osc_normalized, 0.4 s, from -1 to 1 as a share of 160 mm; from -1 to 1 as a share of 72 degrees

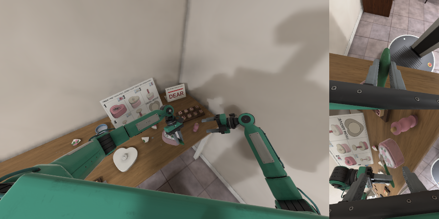R 568 -197 179, 14 82 -56, -29 -51 -81, 75. L 486 -44 111, -50 -46 -73, -68 74 0, 21. Base. Camera 134 9 780, 67 8 -74, 12 -99 0

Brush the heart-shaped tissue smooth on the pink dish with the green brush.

[0.000, 0.000, 0.000, 0.000, 0.000, 0.000, -0.36, -0.107, -0.099, -0.009, 0.000, 0.000, 0.000, 1.00, 0.000, 0.000, 0.000]
